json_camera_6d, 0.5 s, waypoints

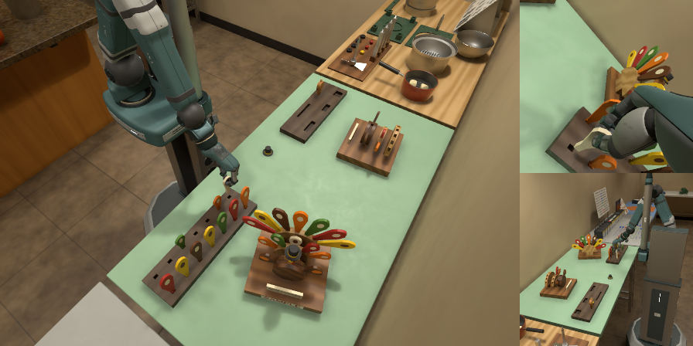R -102 20 984, -6 66 75, 81 47 -35, 3, tips 16 37 124, 21 55 126, 4 55 125. Base. Camera 920, 1 -60 -80
{"arm": {"position": [-0.102, 0.020, 0.984], "rotation": [0.582, -0.590, 0.559, 0.811, 0.469, -0.349], "gripper": 0.003, "thumb": [0.016, 0.037, 0.124], "index": [0.021, 0.055, 0.126], "middle": [0.004, 0.055, 0.125]}, "base": [0.000, 0.000, 0.000]}

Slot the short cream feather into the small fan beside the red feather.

{"arm": {"position": [-0.099, 0.007, 0.964], "rotation": [0.580, -0.593, 0.558, 0.812, 0.468, -0.348], "gripper": 0.000, "thumb": [0.018, 0.055, 0.117], "index": [0.020, 0.043, 0.122], "middle": [0.004, 0.049, 0.122]}, "base": [0.000, 0.000, 0.000]}
